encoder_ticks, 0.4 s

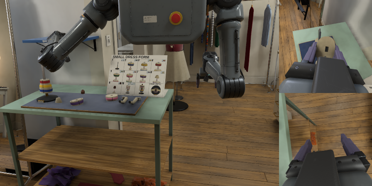R joints -17 6 -10 121 14 -74 -2, 428 -220 923, 50 0 -87, 0 -100 0, 94. L joints -23 44 42 104 -33 -62 80, 386 748 1085, 41 68 -61, 86 -51 0, 53. Torso joints 537. Base. Camera -1028 -98 1327, 94 19 -30, 19 -98 -4
1859,2113,1931,3428,2204,1204,2024,94,1781,2552,2531,3229,1672,1347,2955,53,537,0,0,2048

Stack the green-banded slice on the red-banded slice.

1858,2112,1932,3428,2203,1204,2024,94,2114,2569,2496,3018,1543,1108,2984,43,537,0,0,2048
